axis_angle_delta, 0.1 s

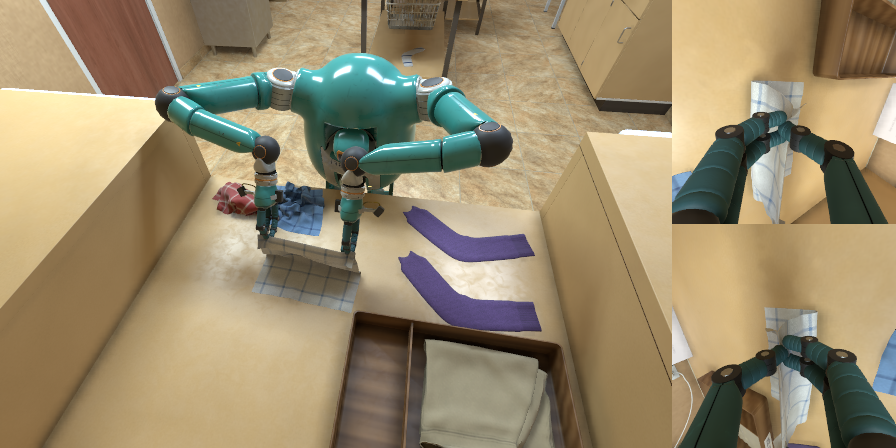R 477 -173 122, 50 0 -87, -87 0 -50, 0, tips 0 -4 142, 12 7 144, -12 6 145. L 486 58 122, 50 -1 -87, 87 0 50, 0, tips 0 2 142, 12 -5 146, -12 -3 144. Base. Camera 1015 179 878, -62 -17 -77, -21 98 -5

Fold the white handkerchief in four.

right position: -0.8 0.0 1.0; rotation: -0.57 0.82 -0.02 0.1; thumb: 0.0 1.5 -0.8; index: 0.0 -1.3 -0.6; middle: 0.0 -1.3 -0.6
left position: -0.8 0.0 1.0; rotation: 0.53 0.85 0.06 0.1; gripper: 0.0; thumb: 0.0 -1.5 -0.9; index: 0.0 1.5 -0.8; middle: 0.0 1.2 -0.6
base: 0.0 0.0 0.0
